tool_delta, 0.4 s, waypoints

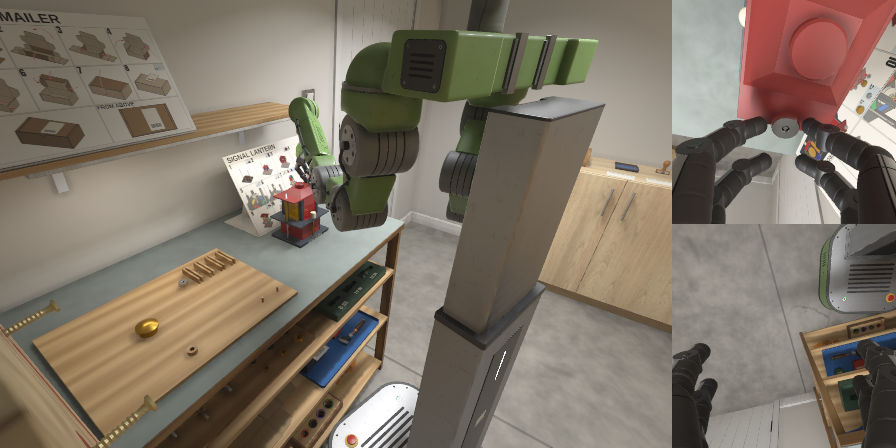R 528 546 1097, 0 100 0, -76 0 -65, 126, tips 18 -74 147, 18 74 147, -18 74 147, -18 -74 147. L -66 443 1161, 10 96 27, -93 0 37, 30, tips 19 23 147, 18 -23 146, -18 -19 145, -18 19 145. Base. Camera 635, 1 48 88, 100 -3 0

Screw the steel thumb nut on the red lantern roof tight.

R500500500500499500500i500500500m500500500 L505512498470501403500t500500500i500500499m500497501r500504501 B500500500
